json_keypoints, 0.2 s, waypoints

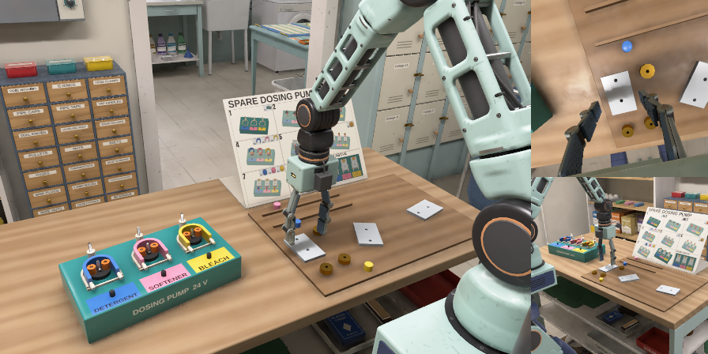R 477 26 64, 0 1 -100, 3 -100 -1, 76. Base. Camera -208 512 635, 78 -43 -46, -47 -88 3
{"arm": {"points": [476.8, 25.3, 183.5, 475.0, 74.3, 63.9, 478.3, -21.6, 63.1]}, "base": [0.0, 0.0, 0.000]}

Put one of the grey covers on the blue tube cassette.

{"arm": {"points": [476.5, 25.9, 182.8, 475.1, 74.4, 63.0, 478.4, -21.5, 62.6]}}
